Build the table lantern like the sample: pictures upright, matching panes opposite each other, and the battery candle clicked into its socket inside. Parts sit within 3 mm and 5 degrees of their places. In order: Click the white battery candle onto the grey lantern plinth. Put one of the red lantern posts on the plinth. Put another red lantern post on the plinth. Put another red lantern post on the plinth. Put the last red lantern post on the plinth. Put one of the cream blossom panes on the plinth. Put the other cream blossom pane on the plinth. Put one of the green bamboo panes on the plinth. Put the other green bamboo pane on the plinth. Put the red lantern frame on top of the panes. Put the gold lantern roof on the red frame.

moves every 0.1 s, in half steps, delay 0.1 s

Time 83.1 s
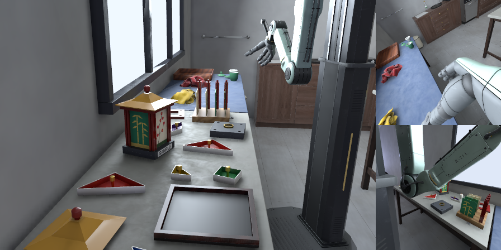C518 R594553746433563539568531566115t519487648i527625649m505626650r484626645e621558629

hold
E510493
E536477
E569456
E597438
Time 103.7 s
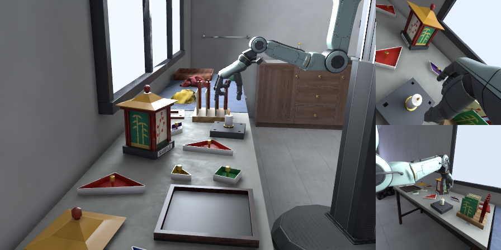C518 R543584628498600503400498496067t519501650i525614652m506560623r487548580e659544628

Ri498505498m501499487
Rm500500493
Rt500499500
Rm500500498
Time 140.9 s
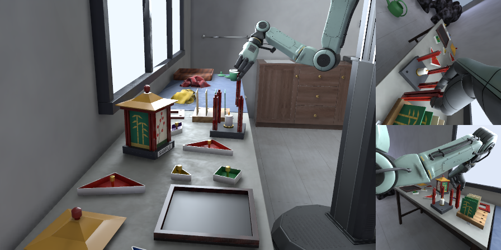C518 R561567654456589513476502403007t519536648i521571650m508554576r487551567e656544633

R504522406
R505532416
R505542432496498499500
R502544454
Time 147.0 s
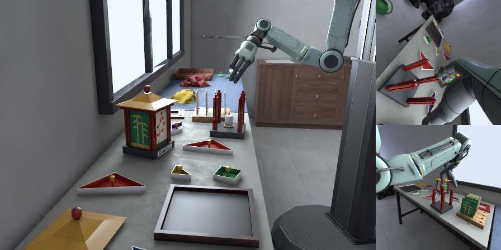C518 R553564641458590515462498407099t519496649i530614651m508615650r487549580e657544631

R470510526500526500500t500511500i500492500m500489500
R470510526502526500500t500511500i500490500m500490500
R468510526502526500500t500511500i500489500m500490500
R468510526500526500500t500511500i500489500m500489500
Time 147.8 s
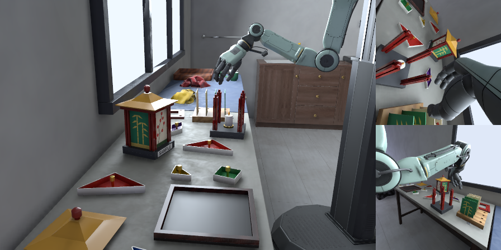C518 R540569653468590530430499428050t519521649i531591650m508589650r487549580e652543632

R470510526500526500500t500509500i500489500m500489500
R470512526500526500500t500510500i500489500m500495500
R468512526502526500500t500510500i500494500m500495500
R468512526502526500500t500504500i500496500
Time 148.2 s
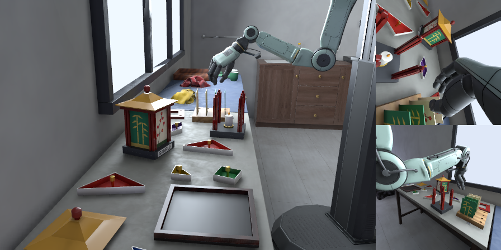C518 R533572659475590535417499444025t519533649i531577650m508576650r487549580e648543633

R468512526500526500500m500499500
R468510526500526500500t500503499i500497499m500498499r500500499
R470512526502526500500t500502500i500500499m500499500r500499500
R470512526502526500500i500501500
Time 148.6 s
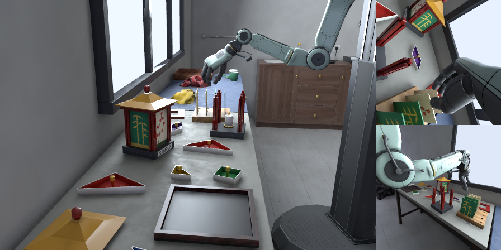C518 R526575666485590540406500465015t519539648i531572650m508573649r487549579e641541635

R470514526502524500500m500501500r500500501
R468514526500524502500
R470514526500526502500
R470514526502526500500
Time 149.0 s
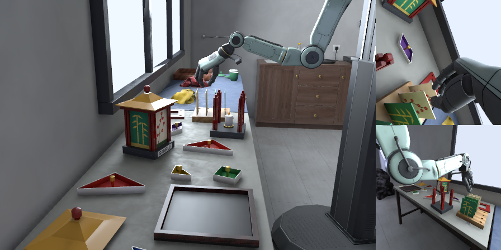C518 R520578671492590542402500481015t519539649i531574650m508573650r487548580e635540635

R470514526502526500500
R472516527500524500500
R475514525500522500500
R479510520500518500500
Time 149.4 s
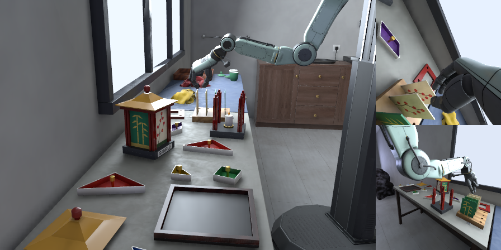C518 R514581678501590543400500501015t519539649i531574650m508574649r487548580e627537637

R484508514502514500500
R493504507
hold
hold
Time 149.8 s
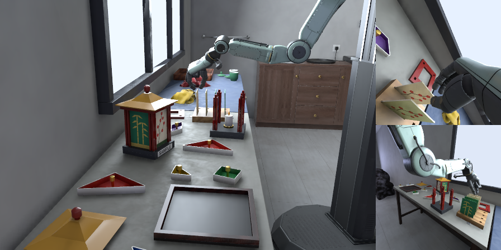C518 R510583681506590544401500512015t519539649i531574650m508574649r487548580e621535638

R500518500
R498538502498502500500
R498544502
R500538500
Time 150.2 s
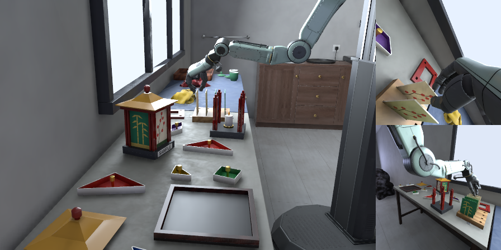C518 R510587681506590543401500513015t519539649i531574650m508574649r487548580e621535638

R502522498
hold
hold
R500500500
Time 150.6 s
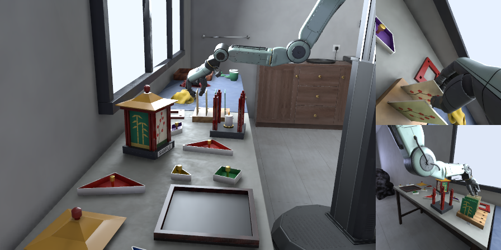C518 R510592681506590543401500513015t519539649i531574650m508574649r487548580e621535638

Rt500502500i500498500m500499500
Rt500506500i500495500m500496500
R500502500i500495500
Rt500505500i500495500m500496500
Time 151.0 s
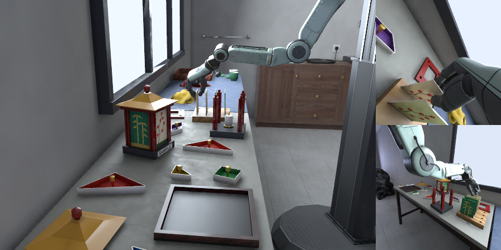C518 R510592681506590543401500513009t519543649i531570650m508571650r487548580e621535638

Rt500505500i500495500m500496500
Rt500505500i500495500m500496500
R500496500t500505500i500495500m500495500
R500484500t500500499i500499499m500495500
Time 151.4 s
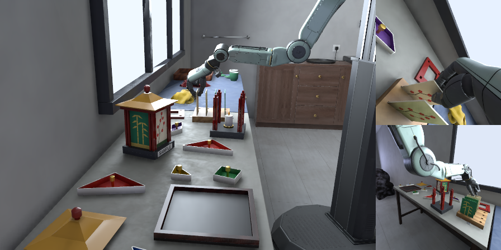C518 R510592681506590543401500513000t520547649i531566651m508567650r487548580e621535638

R500468500t500505498i499497498m500499499r500500499
R500458500t501510496i499496498m500499498r500500496
R500452498t501511497
R499440490m499498499r500500496
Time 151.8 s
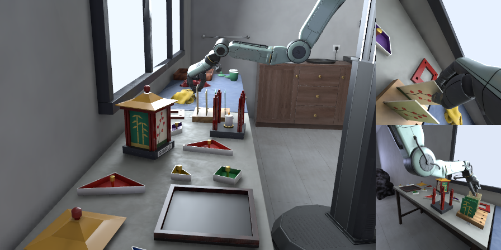C518 R510585681506590543401500513000t520547649i531565650m509566650r487548578e621535638

R500426482502502502500t501508498m499496499r500500497
R502416466502504502500r500500497
R504412450i499495498m500496498r500500497
R508414440500504500500r500501497
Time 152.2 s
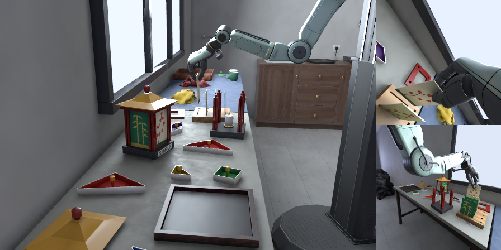C518 R511568675505590543401498514000t520548649i531565650m508566650r487548574e621535636

R512420435
R517426432500504500500i499496499r500501497
R523428430500504502500
R530434427r500501497
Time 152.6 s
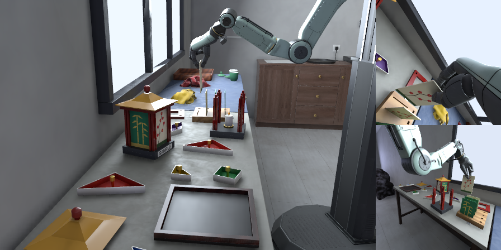C518 R515549659504590543401496517000t520548649i531565650m508566650r487550569e620535630

R534440424500504500500
R539448418
R541460415500504500500t501509497r500501499
R542482413
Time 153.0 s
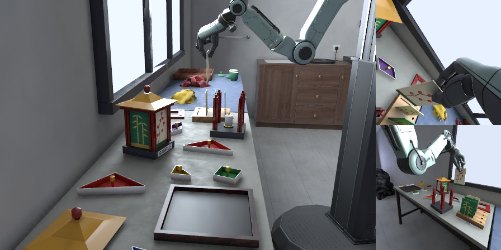C518 R523537641504590543402495519000t520548649i531565650m508566650r487551567e621535623

R541502417500504500500
R535518432
R524530453
R513532476
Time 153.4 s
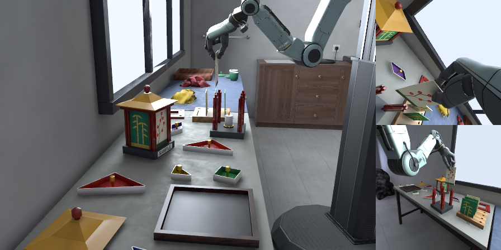C518 R530539627504590544402494521000t520548649i531565650m508566650r487551567e626537619

R505530491
R500518498
hold
hold
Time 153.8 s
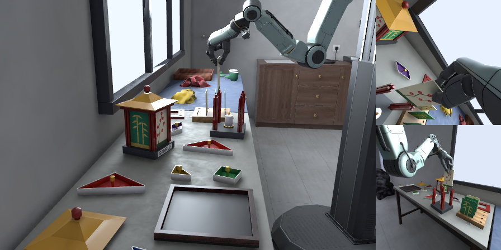C518 R532544625504590543402495521000t520548649i531565650m508566650r487551567e629538618

R500500500
R500500500498502500500
R496500501498506502500
R494502501498508502500
R494508499498506500500
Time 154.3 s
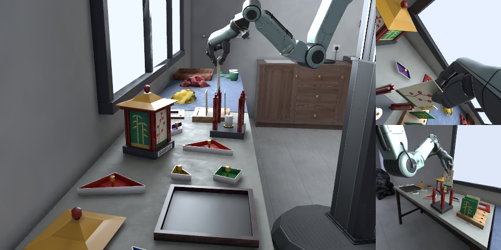C518 R531544625505590542403495523000t520548649i531565650m508566650r487551567e629538618

R498512500
R500514500
R502514500
R500514500
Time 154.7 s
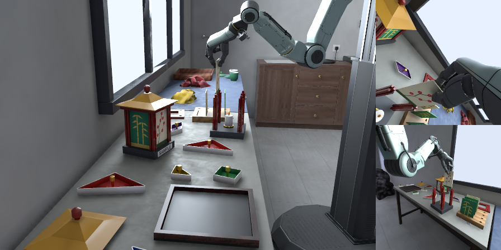C518 R531547625506591541403495526000t520548649i531565650m508566650r487551567e629538618

R500514500
hold
R500504500
hold
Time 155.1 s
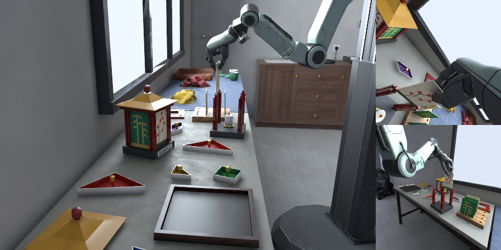C518 R531549625506591541403495525000t520548649i531565650m508566650r487551567e630538618

hold
R502514500500500502500
R504534499499500504500
R506552499501500504500
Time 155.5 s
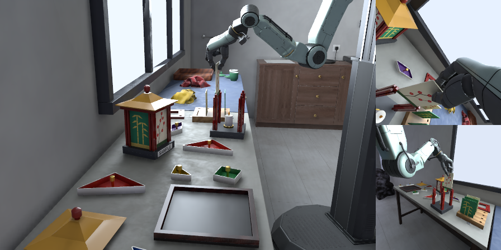C518 R531552625506591541403494526000t520548649i531565650m508566650r487551567e633539619

R506562499501500504500
R504572499
R502580500500500502500
R500580500
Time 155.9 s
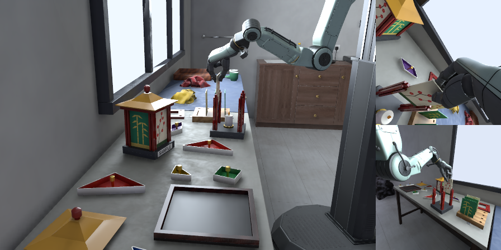C518 R532565625504591542404492526000t520548649i531565650m508566650r487551567e638541620

R500574500
R500560500
R502546500
R502530500
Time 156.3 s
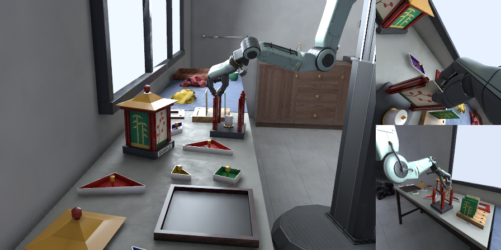C518 R531581625503591542404492526000t520548649i531565650m508566650r487551567e641542622

R500518500
R500508500
hold
R500500500
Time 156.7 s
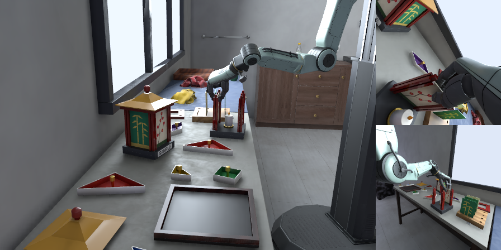C518 R532586625503591542404491526000t520548649i531565650m508566650r487551567e642542622

hold
Rt501506498i499496499m500497499
R500498500t500502500i500499500m500499500
Rt500499500i500501500m500501500
hold
Ri500501500m500501500
Rt500499500i500501500m500501500
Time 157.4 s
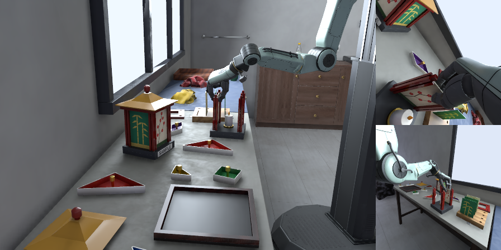C518 R532586625503591542404491526002t519546649i531566651m508568650r487551567e642542622

Rt500497500i500503500m500503500
Rt500493500i500507500m500506500r500499504
Rr500498506
Ri499504500m500503500r500499507
Rr500499507
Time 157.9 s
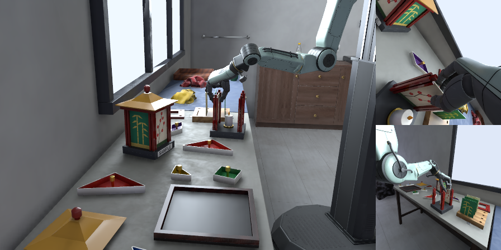C518 R532586625503591542404491526014t519540649i531573651m508574650r487550572e642542622

Rm500499500r500499506
R500494500r500499504
R500480500
R500464500r500500501
